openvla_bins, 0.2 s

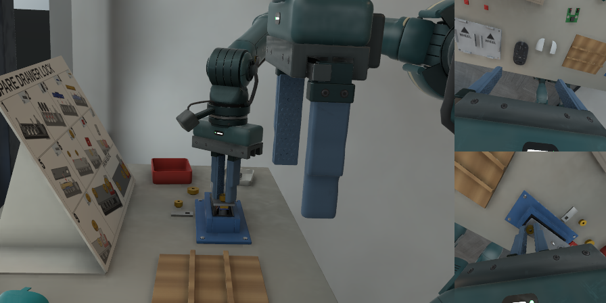R -5 69 894, -5 97 25, -82 -18 55, 16. L 53 14 387, -5 97 25, -7 -25 97, 110. Base. Camera 360, 5 -97 -25

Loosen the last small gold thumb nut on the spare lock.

128 128 128 127 128 127 71 128 128 128 128 128 128 255 128 128 128
